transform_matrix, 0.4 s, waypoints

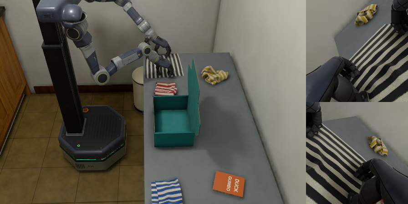R 542 -62 817, 3 1 -100, 99 14 3, 42, tips 15 18 124, 21 75 126, 4 75 126, -13 76 122, -28 77 109. L 539 131 817, 4 0 -100, -99 13 -4, 43, tips 15 -18 124, 21 -75 125, 4 -76 125, -13 -76 122, -28 -78 109. Base. Camera 448 -1612 2044, 1 72 -69, 100 -2 0
right matrix: -0.140 0.990 0.031 0.542 0.990 0.140 0.007 -0.062 0.003 0.032 -0.999 0.817; gripper: 0.042; thumb: 0.015 0.018 0.124; index: 0.021 0.075 0.126; middle: 0.004 0.075 0.126; ring: -0.013 0.076 0.122; little: -0.028 0.077 0.109
left matrix: -0.127 -0.991 0.035 0.539 -0.992 0.127 -0.004 0.131 -0.001 -0.035 -0.999 0.817; gripper: 0.043; thumb: 0.015 -0.018 0.124; index: 0.021 -0.075 0.125; middle: 0.004 -0.076 0.125; ring: -0.013 -0.076 0.122; little: -0.028 -0.078 0.109
base: 0.000 0.000 0.000

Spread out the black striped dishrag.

right matrix: -0.140 0.990 0.031 0.542 0.990 0.140 0.007 -0.062 0.003 0.031 -1.000 0.813; gripper: 0.041; thumb: 0.015 0.020 0.124; middle: 0.004 0.074 0.126; ring: -0.013 0.075 0.122
left matrix: -0.128 -0.991 0.035 0.539 -0.992 0.127 -0.004 0.131 -0.001 -0.035 -0.999 0.815; gripper: 0.041; thumb: 0.015 -0.019 0.124; index: 0.021 -0.074 0.125; middle: 0.004 -0.074 0.125; ring: -0.013 -0.075 0.122; little: -0.028 -0.077 0.109
